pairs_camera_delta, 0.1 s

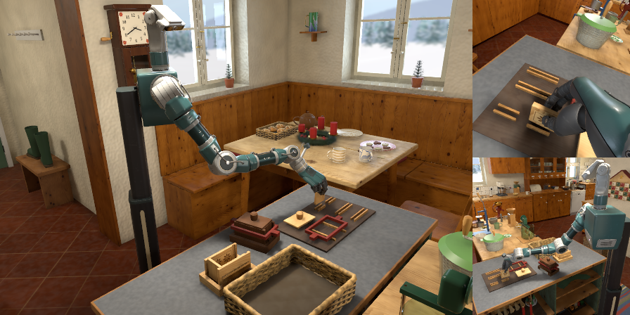R 376 149 1639, 30 76 57, 72 21 -66, 5, tips 15 37 125, 24 58 125, 6 57 126, -10 40 61, -20 40 54. Base. Camera 1632, -4 -94 -35

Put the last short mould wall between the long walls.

position x=-23 y=-24 z=-37 rotation rx=-0.2 ry=-4.7 rz=-1.7 grip=-5 thumb thumb_x=+1 thumb_y=+14 thumb_z=-5 index index_x=-1 index_y=-5 index_z=-2 middle middle_x=+0 middle_y=-8 middle_z=-3 ring ring_x=+0 ring_y=+0 ring_z=-2 little little_x=+0 little_y=+0 little_z=-2 | base forward=+0 left=+0 turn_left=+0.0
